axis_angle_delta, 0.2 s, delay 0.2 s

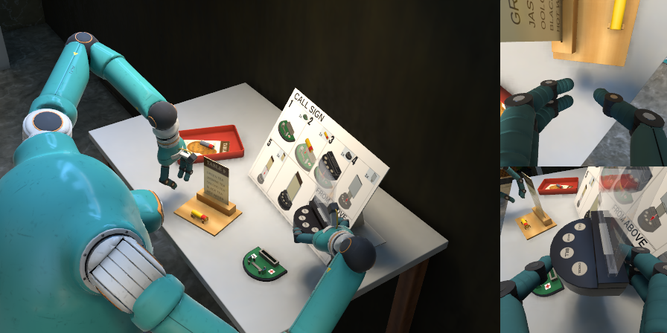R 503 -188 156, 25 83 -49, 96 -29 -1, 71, tips 0 -44 145, 12 44 147, -12 45 147. L 358 235 76, 16 6 -99, -92 -35 -17, 23, tips 0 21 145, 12 -20 147, -12 -20 147. Base. Camera -204 -968 1134, 44 66 -61, 84 -54 2

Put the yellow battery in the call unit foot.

right position: 0.0 0.0 0.1; rotation: 0.45 -0.88 -0.17 0.1; gripper: 5.6; thumb: 0.0 3.3 -0.7; index: 0.0 -2.7 -0.4; middle: 0.0 -2.7 -0.4
left position: -0.7 -8.7 0.1; rotation: 0.04 0.00 -1.00 1.2; gripper: 2.3; thumb: 0.0 0.0 0.0; index: 0.0 0.0 0.0; middle: 0.0 0.0 0.0
base: 0.0 0.0 0.0
